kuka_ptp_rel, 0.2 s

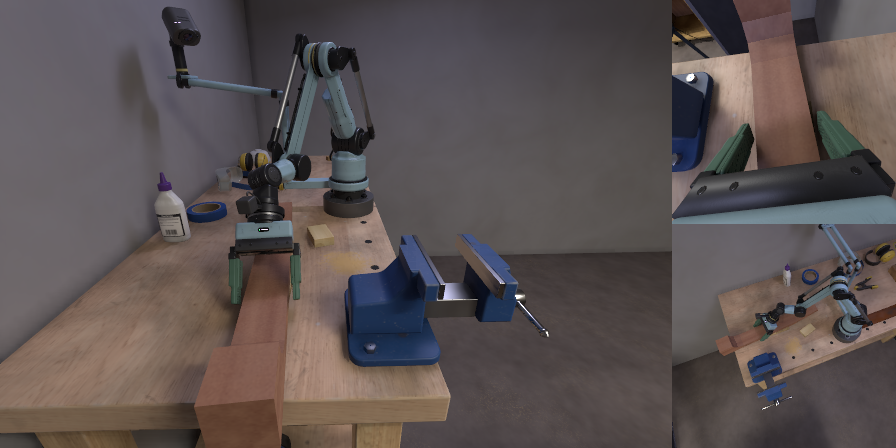R joints 27 38 148 24 57 140, 481 -166 913, 64 5 -77, 9 -100 0, 89. Camera 907 -53 1231, -91 1 -41, 2 100 -1

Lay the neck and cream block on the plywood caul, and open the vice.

GRIP(93.8)
